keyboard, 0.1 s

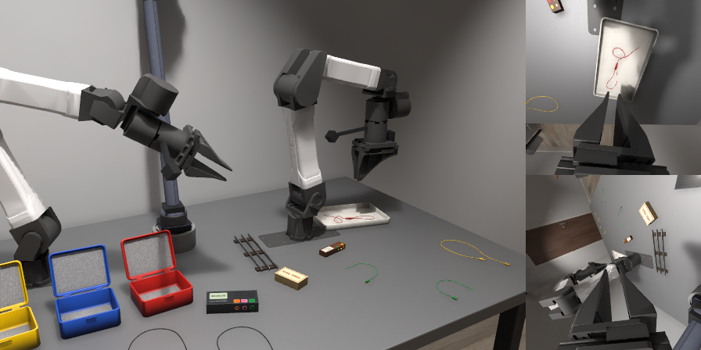R -70 298 906, 83 50 26, -50 86 -9, 20. L 253 405 1224, 3 100 -3, -28 3 96, 15. Camera 532, 0 32 95, 100 -2 0

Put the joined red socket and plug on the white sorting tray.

R> x1 L> a1
